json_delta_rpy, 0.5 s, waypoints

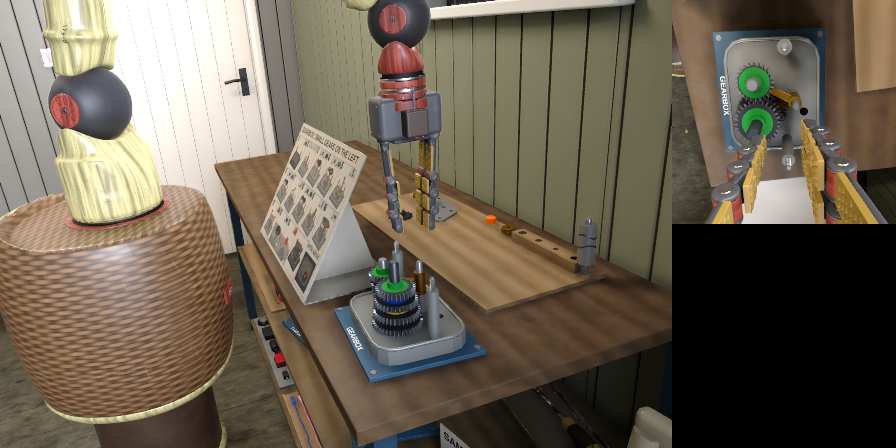R 536 -174 211, 1 -1 -100, 97 22 1, 32. Base. Camera 428 -911 494, -1 93 -36, 99 -3 -10

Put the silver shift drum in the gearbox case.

{"arm": {"position": {"x": 181.4, "y": 71.9, "z": -4.9}, "rotation": {"roll": 0.6, "pitch": 0.5, "yaw": -14.9}, "grip": 0.35}, "base": {"forward": 0.1, "left": 0.0, "turn_left": 0.0}}
